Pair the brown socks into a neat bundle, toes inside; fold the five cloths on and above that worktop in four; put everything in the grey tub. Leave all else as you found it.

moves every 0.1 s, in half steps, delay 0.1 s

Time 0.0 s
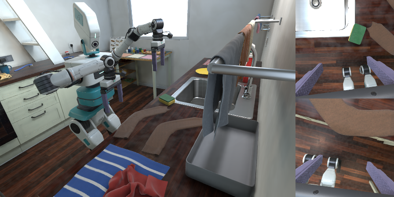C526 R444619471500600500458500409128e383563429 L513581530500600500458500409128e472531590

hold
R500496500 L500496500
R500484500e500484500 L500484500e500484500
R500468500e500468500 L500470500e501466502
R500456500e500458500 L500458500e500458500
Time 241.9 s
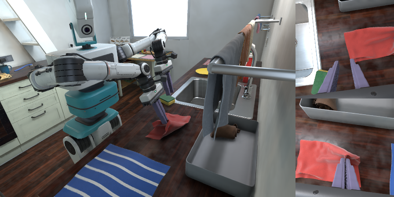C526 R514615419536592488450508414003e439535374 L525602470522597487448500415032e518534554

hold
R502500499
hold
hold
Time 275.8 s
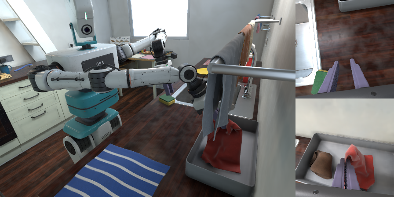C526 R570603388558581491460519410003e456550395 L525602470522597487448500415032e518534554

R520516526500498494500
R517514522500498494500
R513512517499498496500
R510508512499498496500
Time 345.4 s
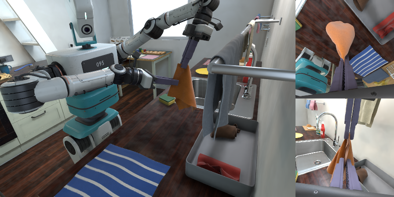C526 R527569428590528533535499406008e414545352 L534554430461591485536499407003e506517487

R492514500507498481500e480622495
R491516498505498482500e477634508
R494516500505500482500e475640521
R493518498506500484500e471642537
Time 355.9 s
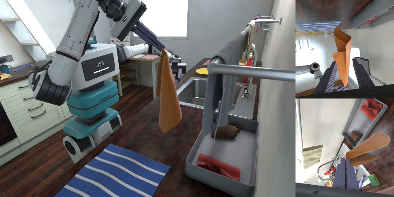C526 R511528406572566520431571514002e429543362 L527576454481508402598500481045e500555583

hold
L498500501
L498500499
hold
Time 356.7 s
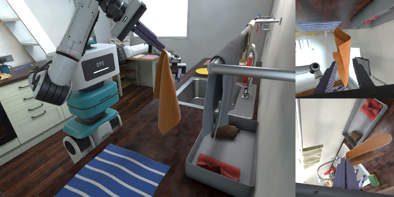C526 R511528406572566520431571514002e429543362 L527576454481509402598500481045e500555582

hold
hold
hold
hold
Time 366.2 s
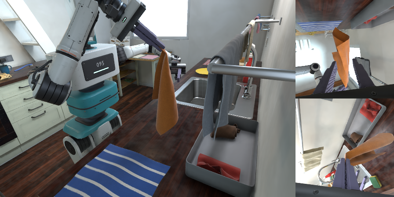C526 R511528405573566516432571518002e429543362 L526576453481509402598500481045e501554582

R497502490500524500500e493486498 L491500482502496499500
R497502490500528500500e484474494 L490500480502496499500
R497502488502528499500e489474499 L488500478504496499500
R497502488500526500500e490474501 L488500478504496501500
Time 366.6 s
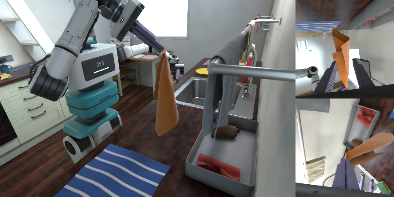C526 R511528403575566502437571530002e428539362 L524576449484511402599500484045e502554581

R496502487500526500500e488468501 L490500480502494501500
R497502488500528500500e491468505 L490502480502494499500
R495502489500528500500e494468508 L488500480502496499500
R495504489500526500500e492466508 L488500480502496499500
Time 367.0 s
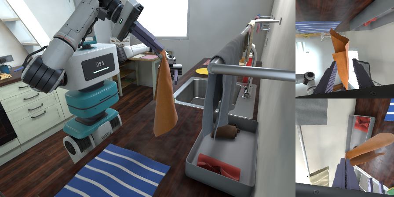C526 R510529400574566486444571543002e426533362 L522576444488513402599500488045e503553580

R495504489500526500500e491462511 L488500478502496499500
R495502489500526500500e491460513 L490502478502496499500
R495502489502528499500e492458517 L490500480504496499500
R495502489502528499500e493460519 L490500480504496501500
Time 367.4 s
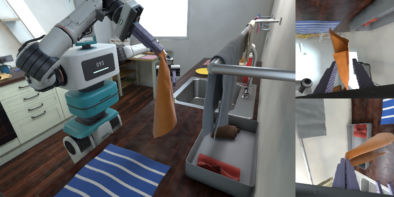C526 R509529398569566471454571553002e424524365 L519576439491515401600500491045e506552577

R493502489500526500500e494460522 L488500480502496501500
R493502489500526500500e496460524 L488500480502496499500
R493502489500526500500e497462526 L490500480502494499500
R493504491500526500500e498462530 L488502478502496499500
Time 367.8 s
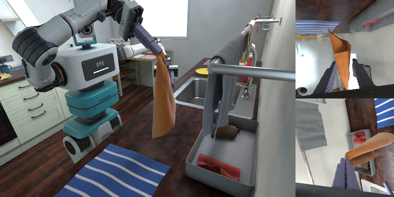C526 R508530395562566458467571562002e423516369 L517576435494517402600500494045e508550574

R493504489500528500500e498464532 L488502480502496499500
R493502489500528500500e501464533 L488500480502496499500
R493502491500526500500e501466533 L488500480502496501500
R493502491500526500500e501468535 L488500480504496501500
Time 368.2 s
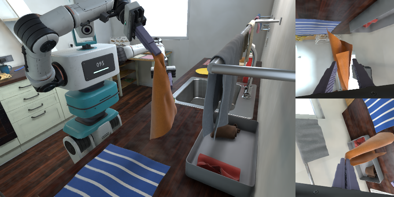C526 R506531393552566446480571568002e422508376 L514576430498519402600500498045e511550571

R491502490500526500500e502470537 L490500480504494499500
R491502490500528500500e502472539 L490500480
R492502492500528500500e505474540 L488502480502496499500
R492502494500526500500e505478540 L490500480502494499500
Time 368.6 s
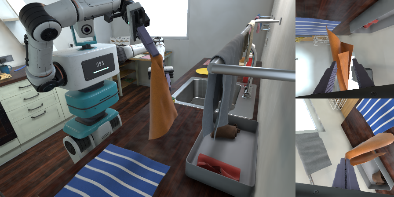C526 R504531391539566436495571570002e422501384 L512576426501521402600500501045e515548566

R492502492500526500500e505480540 L488502480502496501500
R492502492500526500500e507482542 L488500480502496501500
R492502494500526500500e510484543 L490500480502496499500
R492502494499528498500e510488543 L490502480502496499500e515500471
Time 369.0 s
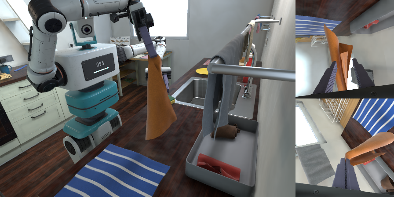C526 R503532389525566429509571570002e424496393 L510577421504523403600501505045e518547560

R492504492499528498500e512490542 L490500480504496499500e515500471
R490504492500526500500e512494542 L488500480504496499500e512496470
R490502494500524500500e513496540 L488500480502496499500e512494470
R493500496500522500500e513498538 L491500484502496499500
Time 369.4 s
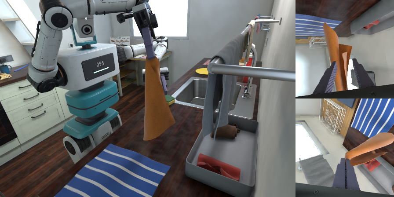C526 R501533387510566426524571566002e426494403 L507577417508525403600500508045e521546554

R495500497500518500500 L492500488
R497502497500512500500 L493500489500498500500
R498502499500506500500
hold
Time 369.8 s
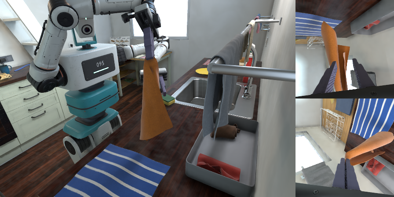C526 R500533387501566425531571563002e429495409 L506577414510526404600500510045e522546549

hold
hold
hold
hold
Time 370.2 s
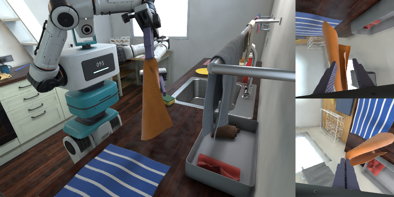C526 R500533387501566425532571563002e430495409 L506577414510525404600500510045e523546549

R501500498
hold
R499500498
R499500498
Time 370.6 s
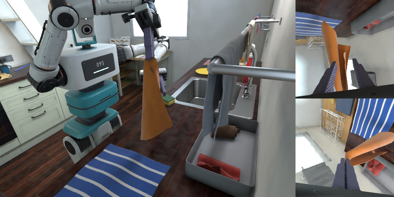C526 R500533387501566425532571563002e430495409 L506577414510525404600500510045e523546549

hold
hold
hold
hold
hold
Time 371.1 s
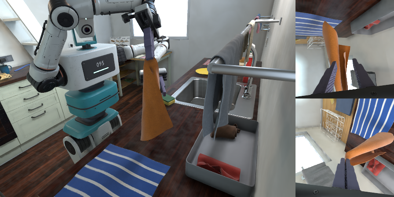C526 R500533386501566425532571563002e430495408 L506577414510525404600500510045e523546549

hold
hold
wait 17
L500502494500500500497
L500504485500500500491
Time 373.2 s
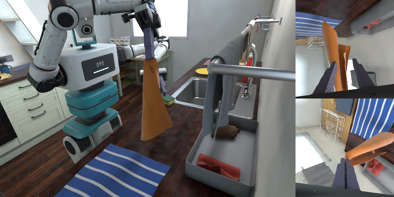C526 R500533386501566425532571563002e430495408 L506577414510525404600500510045e523546549

L502508477
L502512470500500500486
L501512466
L503510466500500500495
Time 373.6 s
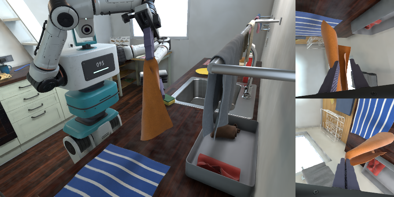C526 R500533386501566425532571563002e430495408 L506578409509526404600500510031e524547543

L501508466
L502510468
L504510468
L504508468
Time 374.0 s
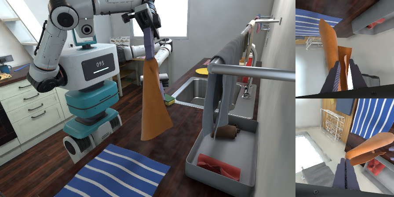C526 R500533386501566425532571563002e430495408 L507581402509526404600500510026e526548535

L503508466
L504510468
L501506475
L502504483
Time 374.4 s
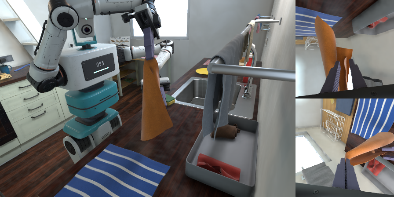C526 R500533386501566425532571563002e430495408 L507583394509526404600500510026e527550528

hold
hold
L500500500500498500474
L500500500
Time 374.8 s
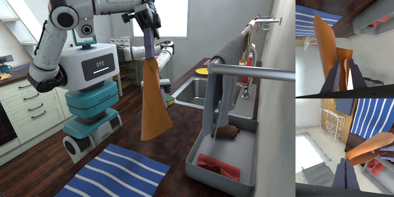C526 R500533386501566425532571563002e430495408 L508583392509526404600500510026e527550526

hold
hold
hold
hold
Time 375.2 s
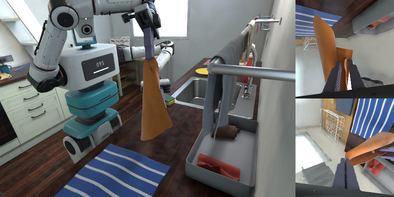C526 R500533386501566425532571563002e430495408 L508583392510526404599500511010e527550525

hold
hold
R499502502500496500500 L503500510500504500500
R497502505501490498500 L506498521500508500500
R495502505501486498500 L509496531500512500500
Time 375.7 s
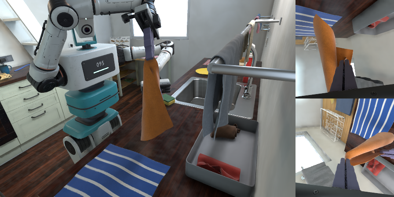C526 R500533386502566425531571564002e429494408 L508583393509526404600500509002e527550526

R494504508502482499500 L508494537500514500500
R492506508504480499500 L510494543500516500500
R490506509503478497500 L508492545500518500500
R491506511503476497500 L508490545498518501500
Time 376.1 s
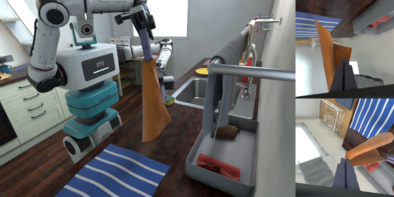C526 R498534388513567427523569568002e423492403 L510582401500525403600500499002e526548538

R491506513502476499500 L506490546498518501500
R491506513502476499500 L506490544500518500500
R489508511504476499500 L505490542500516500500
R489508511504476499500 L503490541504514499500
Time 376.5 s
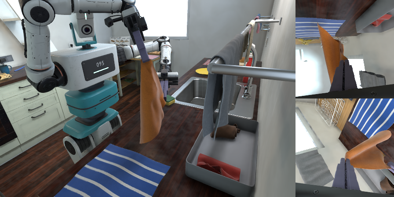C526 R496535391527568432511568572002e414490396 L511580411486524404599500486002e523545549

R489508513504476499500 L502490539507512496500
R488508516504476499500e463500473 L502488537512508492500
R486510516504476501500 L502488537516504489500
R484510517504476501500 L500488537519500486500
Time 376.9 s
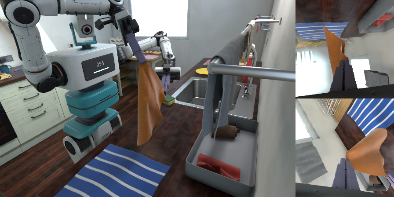C526 R494537394540569440497566575002e406490389 L512577420479529407597498477002e518536554

R484512517504476501500 L500486537519500486500
R484512519504476501500 L500482537519500486500e459432516
R485514521504476501500 L496480536519500486500e461450517
R485514521504476501500 L496480536519500486500e468470521
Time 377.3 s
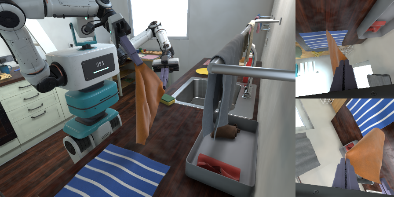C526 R490540398551571451483564575002e399492382 L512574428483544412597491477002e510521558

R485512521504474501500 L495480535519500486500e473478522
R485512521504474501500 L495480535519500486500e472480520
R483514521504476501500 L493480533519500486500e473480516
R483514521504476501500 L493480533519500486500e472478512
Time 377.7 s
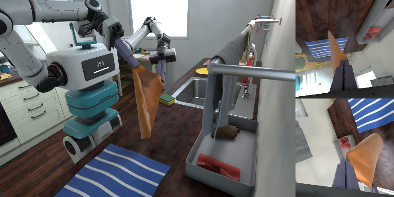C526 R487543402559572464469562572002e393496374 L511570436488558419596485475002e503515563

R483512521506476500500 L490482532517500487500e474478509
R483512519505478503500 L490486532517502485500e476482511
R483512519503480503500 L490486532518502483500e479486508
R483512521503482503500 L490486532518500483500e483488507
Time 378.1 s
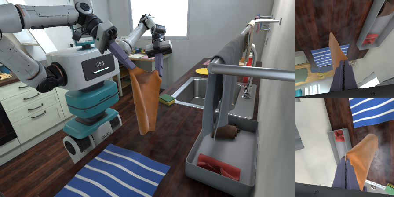C526 R483545407564574477456559568002e388501368 L508566444495569428594478473002e497511566

R483512521505482503500 L490484530516500481500e485490506
R483512519505482503500 L487484528516502481500e487494506
R483512519503484503500 L485486529516502481500e493498504
R483512519503484503500 L485486529517502481500e496498501
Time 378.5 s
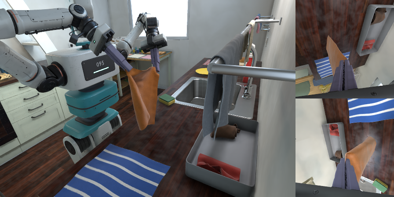C526 R479548411565575488446556562002e385505364 L506562451505578437590469469002e494509568

R483512521503484503500 L486486531517502481500e498496499
R483512519503484503500 L483486530516500481500e497496497
R483510519503482503500 L483486528516500481500e496492495
R481510522503482503500 L483488528516502481500e493488491
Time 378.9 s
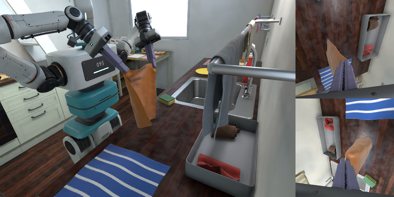C526 R475551416564577497437554556002e383508361 L502559457517583447584460464002e493508568

R483512521503484503500 L481488528516502481500e493486491
R484512519502486501500 L482488526516500481500e497486488
R486508516502486501500 L483488521514500484500e498486486
R487508514503488503500 L486492516511502489500e499488488
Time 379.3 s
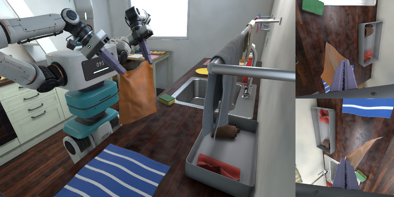C526 R471553420563578507430552549002e381512359 L499556463530585457578452459002e492505566

R492506510502492501500 L489494511508502492500e500490492
L493498506
R499500502500498500500
L500500500500500500500
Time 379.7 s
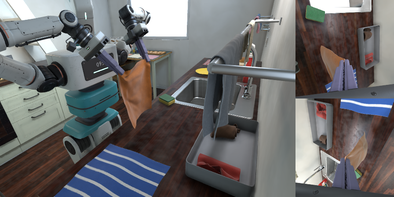C526 R469554423561578512427551545002e380513358 L496555466535586462574450455002e491503564

R500500500
hold
hold
hold
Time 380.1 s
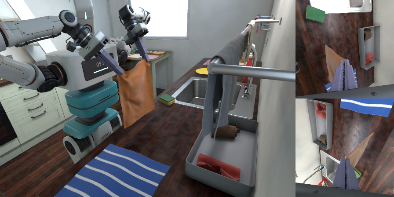C526 R469554423561578512426550545002e380513358 L496555466535586463574450455002e491503564

hold
hold
hold
hold
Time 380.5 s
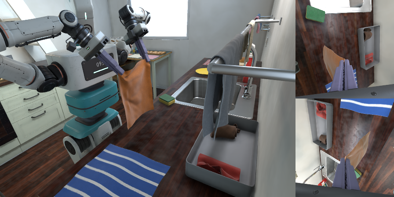C526 R469554423561578512426550545002e380513358 L496555466535586462574450455002e491503564

hold
hold
hold
hold
